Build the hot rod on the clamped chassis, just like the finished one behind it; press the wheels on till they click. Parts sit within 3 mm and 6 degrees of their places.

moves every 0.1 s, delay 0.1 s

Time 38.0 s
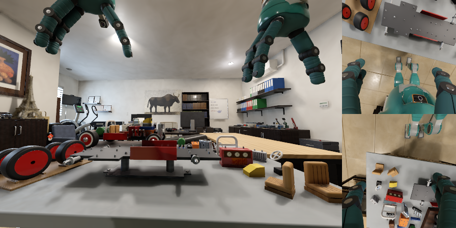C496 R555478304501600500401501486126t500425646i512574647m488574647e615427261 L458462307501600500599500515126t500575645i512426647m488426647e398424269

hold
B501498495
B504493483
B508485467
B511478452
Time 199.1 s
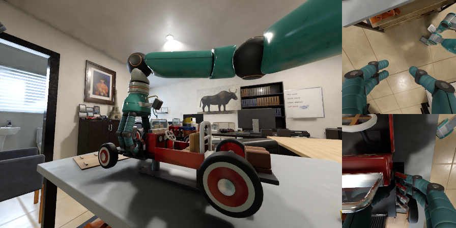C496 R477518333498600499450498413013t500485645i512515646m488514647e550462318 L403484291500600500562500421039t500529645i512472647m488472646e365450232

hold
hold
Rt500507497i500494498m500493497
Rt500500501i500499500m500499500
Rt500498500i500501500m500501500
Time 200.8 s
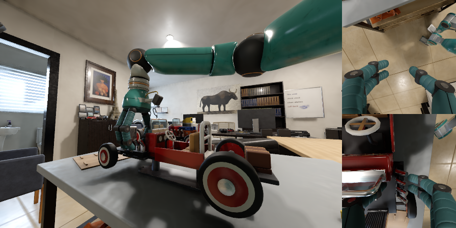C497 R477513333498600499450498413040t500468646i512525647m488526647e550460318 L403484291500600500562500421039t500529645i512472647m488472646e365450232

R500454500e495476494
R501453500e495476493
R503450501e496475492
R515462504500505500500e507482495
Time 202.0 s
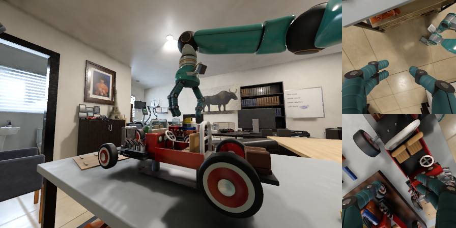C497 R518494346499600500409499460069t500456646i512542647m488542647e580449312 L403484291501600500562500421039t500529645i512472647m488472646e364450232

R556518519500525499500e536508486
R556518519499525499500e532509486
R556518519499525499500e528508486
R556518519500525499500e525506486
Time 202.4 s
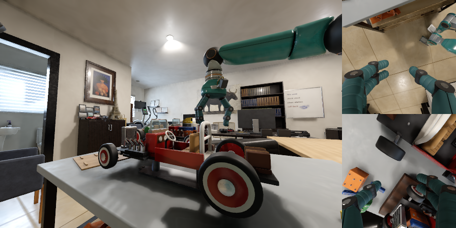C496 R543502354499600500400499497069t500456646i512542647m488543647e597453305 L403484291501600500562500421039t500529645i512472647m488472646e365450232

R555518519500525499500
R556518519500525500500
R556519519500525500500
R550520518500523499500
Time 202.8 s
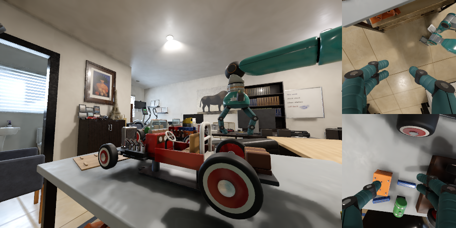C496 R568510362500600500406500535070t500456646i512542647m488543647e607456300 L403484291500600500562500421039t500529645i512472647m488472646e365450232

R539522514500518499500
R524522509500511499500
R511518503
R502512501501501500500e501500499
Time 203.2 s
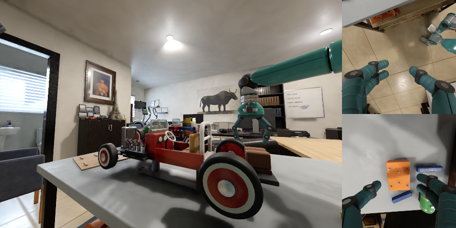C497 R583519366501600499417501556070t500456646i512542647m488543647e610461298 L403484291500600500562500421039t500529645i512472647m488472646e364450232

hold
R499500500
hold
hold
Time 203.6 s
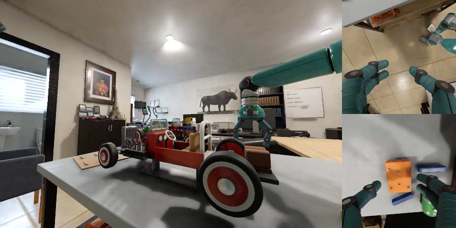C496 R583521366501600500417501556070t500456646i512542647m488543647e610460298 L403484291500600500562500421039t500529645i512472647m488472646e365450232

R500504500
R500509500
R500514500
R500518500
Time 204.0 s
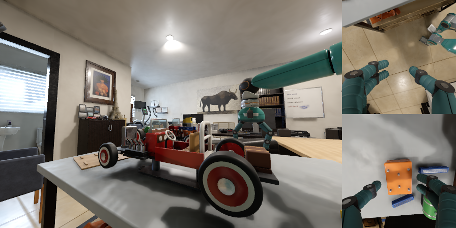C496 R583523366501600500417501556070t500456646i512542647m488543647e610461298 L403484291500600500562500421039t500529645i512472647m488472646e365450232

R500516500
R499510500
R500505499
Rt500504500i500496500m500496500
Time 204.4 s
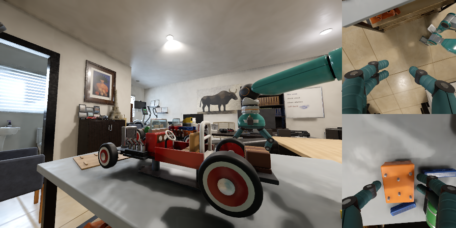C497 R583529366501600500417501556070t500456646i512542647m488543647e611463298 L403484291500600500562500421039t500529645i512472647m488472646e365450232

R500500500t500505500i500495500m500495500
Ri500495500
Rt500505500i500495500m500495500
Rt500505500i500495500m500495500
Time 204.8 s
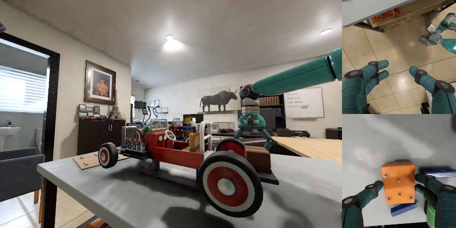C497 R583529366501600500417501556061t500460646i512538647m488538647e611463298 L403484291500600500562500421039t500529645i512472647m488472646e365450232

Rt500505500i500495500m500495500
Rt500500499i500499500m500495500
Rt500508498i500494499m500494499
Rt500517496i500488497m500489497
Rt500525494i500483496m500484496
R500498500t500523494
R500493500t500524494i500482497m500483497
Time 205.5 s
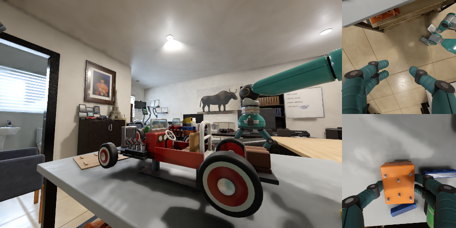C497 R583530366501600500417501556053t500464645i512534646m488534646e611463298 L403484291500600500562500421039t500529645i512472647m488472646e365450232

R500484501i500482496
R500472500t500523494
R498460499500499499500
R491455498500497499500
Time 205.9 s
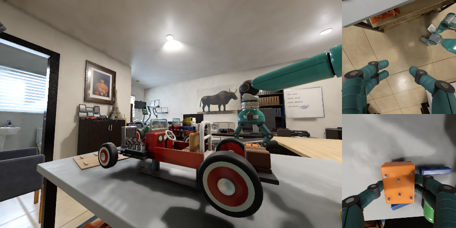C497 R583523366501600500417501556052t500465645i512534647m488534647e611461297 L403484291500600500562500421039t500529645i512472647m488472646e365450232

R480457497500493500500e491484503
R464465493500484500500e487486507
R450472491500476500500e483490510
R443478489500473500500e478491514
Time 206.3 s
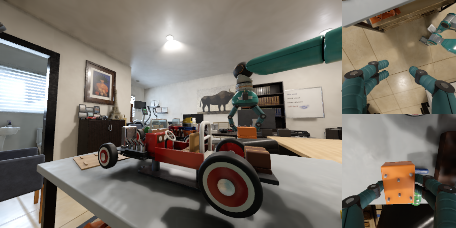C497 R574505365501600500411501545052t500465645i512534647m488534647e607455299 L403484291500600500562500421039t500529645i512472647m488472646e364450232

R442480489500474500500e474490515
R441481489500474500500e470491516
R441482489500474500500e467492516
R441481489500474500500e464492515
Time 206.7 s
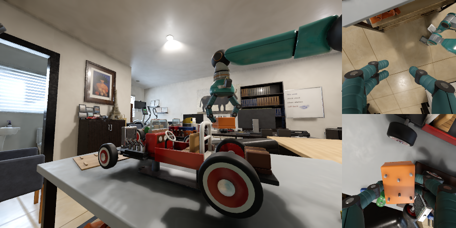C497 R549496361501600501400501506052t500465645i512534647m488534647e596451305 L403484291500600500562500421039t500529645i512472647m488472646e364450232

R442481489499474500500e460492514
R442482489499474500500e457491512
R442481489500474500500e455491509
R442481489500474500500e452491506
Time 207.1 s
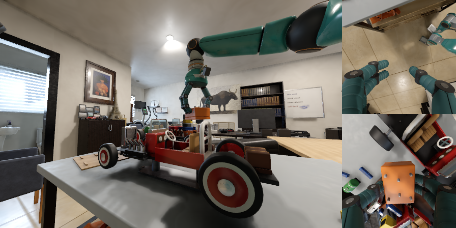C497 R522488356501600500406501466052t500465645i512534647m488534647e579448312 L403484291500600500562500421039t500529645i512472647m488472646e365450232

R442482489500474500500e449491503
R442481490500474501500e447491499
R444483490500474500500e445493495
R451493491500477500500e451497494
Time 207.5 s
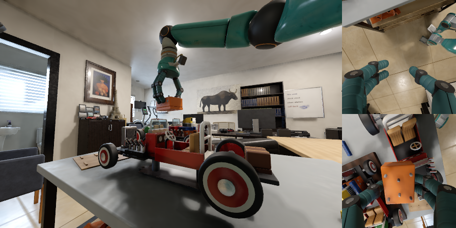C497 R497480352501600500427500432052t500465645i512534647m488534647e556444314 L403484291500600500562500421039t500529645i512472647m488472646e365450232

R461505493500481500500e464501494
R477516496500489500500
R489525498
R497530500
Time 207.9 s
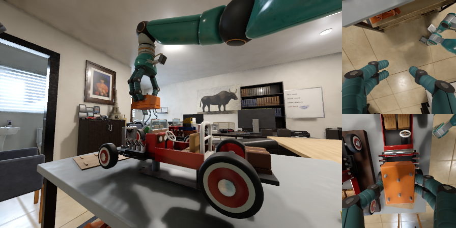C496 R479481349501600500448500415052t500465645i512534647m488534647e539444312 L403484291500600500562500421039t500529645i512472647m488472646e365450232

R500530500501500501500
R501530500
R501530500
R500531500
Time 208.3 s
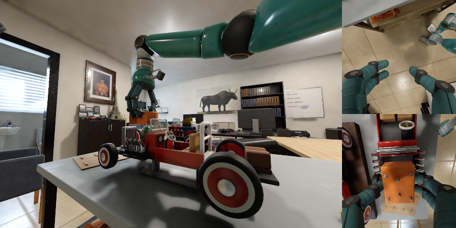C497 R479495349501600501449501414052t500465645i512534647m488534647e543451315 L403484291500600500562500421039t500529645i512472647m488472646e365450232

R500529500e504512504
R500523500e505508502
R501516500
R500508500
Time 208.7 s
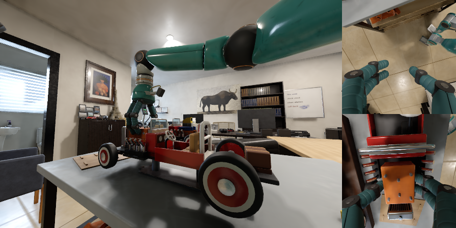C497 R479508349501600501448501414052t500465645i512534647m488534647e545457317 L403484291500600500562500421039t500529645i512472647m488472646e365450232

hold
hold
hold
R501503500499500501500
R501507501
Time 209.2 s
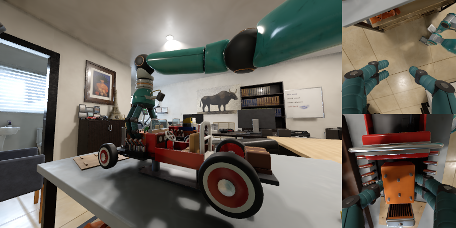C497 R479510349501600501448501414052t500465645i512534647m488534647e545458317 L403484291500600500562500421039t500529645i512472647m488472646e365450232

R500507501
R499506500
R500506499
R501505500
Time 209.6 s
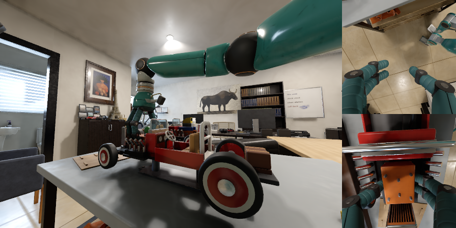C497 R479513350500600500448500414052t500465645i512534647m488534647e546460317 L403484291500600500562500421039t500529645i512472647m488472646e365450232

hold
R500501500
R500501500500501500500
hold
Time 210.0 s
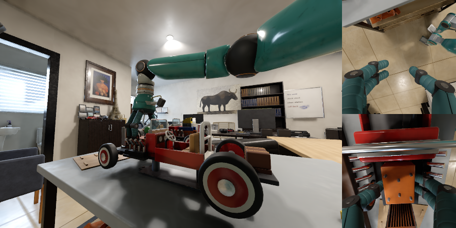C496 R479514350500600500448500414052t500465645i512534646m488535647e546461318 L403484291500600500562500421039t500529645i512472647m488472646e365450232

hold
Rt500517496i500486497m500486497
Rt500506499i500495499m500495499
Rt500499500i500501500m500501500
Rt500498500i500502500m500502500
R500501500t500497500i500503500m500503500
Rt500496500i500504500m500504500
Rt500496500i500504500m500504500
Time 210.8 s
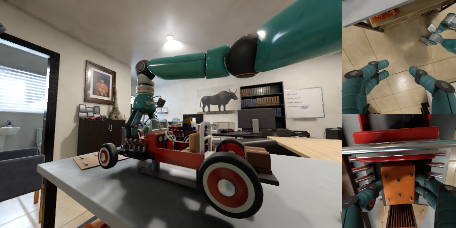C496 R479515350500600500448500415058t500462645i512537646m488537647e546461318 L403484291500600500562500421039t500529645i512472647m488472646e365450232

hold
R500499500m500501500
R500493500
R500485500
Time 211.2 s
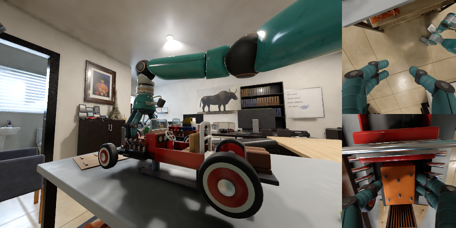C497 R479514350500600500448500415065t500459645i512540646m488540647e546461318 L403484291500600500562500421039t500529645i512472647m488472646e365450232

R500472500
R500460500
R500453499e494473492
R502453500500501500500
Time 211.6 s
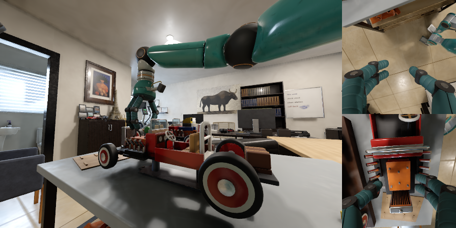C497 R479500350500600500448500415065t500459645i512540646m488540647e545456316 L403484291500600500562500421039t500529645i512472647m488472646e365450232

R512458503500506500500
R523468507500514500500t500504500i500496500m500496500
R539486514500527500500t500512500i500488500m500488500
R551504518500537500500t500512500i500488500m500488500
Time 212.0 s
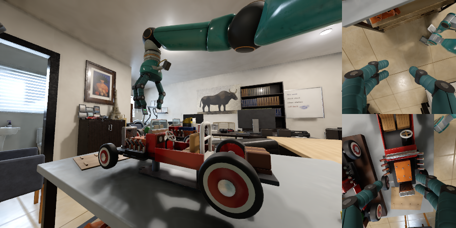C496 R486484352499600500435500424061t500461645i512539646m488539647e546446314 L403484291500600500562500421039t500529645i512472647m488472646e365450232

R557513519500540500500t500512500i500488500m500488500e549504502
R559515519500541500500t500501500i500499500m500499500e548503499
R559515519499541500500t500506499i500495499m500495499e544506497
R558515520499541500500t500503500i500497500m500496500e539506495
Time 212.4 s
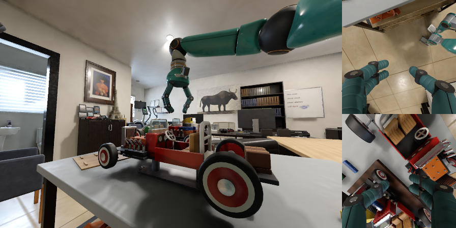C497 R511489359499600501403500476040t500471645i512528647m488528647e566448314 L403484291501600500562500421039t500529645i512472647m488472646e365450232

R557516520500541500500t500504500i500495500m500495500
R558515520500541499500t500503500i500496500m500496500
R559514520500540500500t500505499i500496499m500496499 L500500500
R558515520500540500500t500513496i500491497m500490497
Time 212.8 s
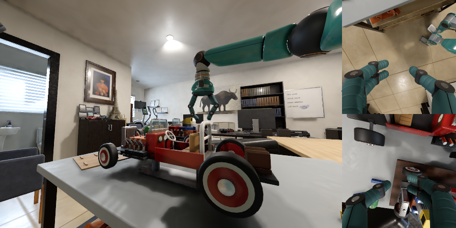C496 R537496368500600500407500537030t500476645i512523646m488523646e582451312 L403484291501600500562500421039t500529645i512472647m488472646e365450232

R558515520500541500500t500503500i500498500m500498500e520505494
R558515520500541499500t500508498i500493499m500493499e515504495
R558514520500541500500t500494503i500503502m500504502e512505496
R558515520500540500500t500494502
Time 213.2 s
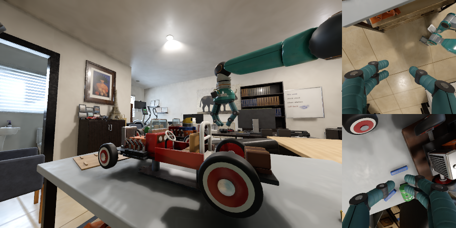C496 R563503376501600500446500584015t500485643i512517645m488516645e592454308 L403484291500600500562500421039t500529645i512472647m488472646e365450232

R557516519500540500500
R554519519500539499500
R541523515500530499500
R527528510500520499500
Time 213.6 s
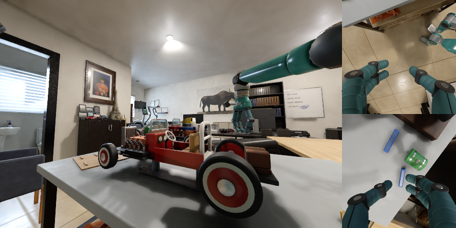C496 R588510383501600499503501600026t500478645i512521647m488521647e593459309 L403484291500600500562500421039t500529645i512472647m488472646e364450232

R515532505500510500500
R506534503
R502528501
R500518500
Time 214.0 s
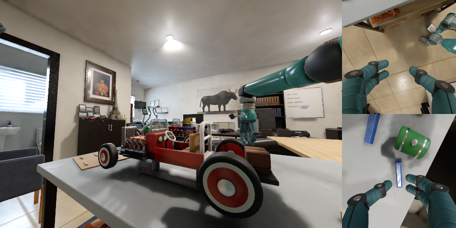C497 R594524385501600499516501599026t500478646i512521647m488521647e591466311 L403484291500600500562500421039t500529645i512472647m488472646e364450232

R499509500
hold
hold
hold
R500502500
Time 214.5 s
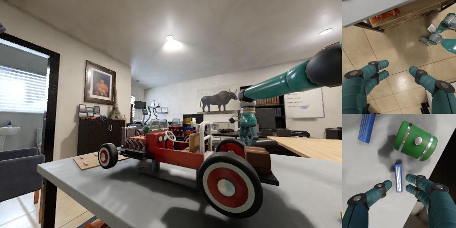C497 R594528385501600499516501599026t500478646i512521647m488521647e592469311 L403484291500600500562500421039t500529645i512472647m488472646e365450232

R500506500500500499500
R500511500
R500514499
R500512499e501502501
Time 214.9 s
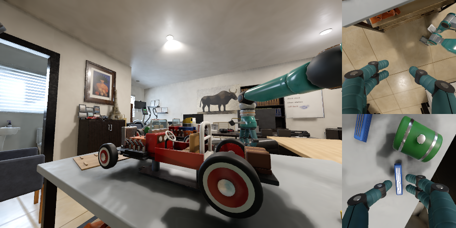C496 R594531385502600499516500599026t500478646i512521647m488521647e592470311 L403484291500600500562500421039t500529645i512472647m488472646e365450232

R501508500
hold
R500501500t500504500i500496500m500495500
Rt500505500i500495500
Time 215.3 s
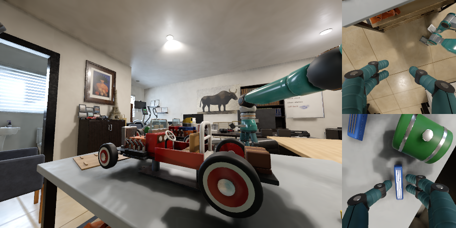C497 R594534385502600499516500599026t500478646i512521647m488521647e593471311 L403484291500600500562500421039t500529645i512472647m488472646e365450232

Rt500505500i500495500m500494500
Rt500505500i500495500m500494500
Rt500505500i500495500m500494500
Rt500505500i500495500m500494500
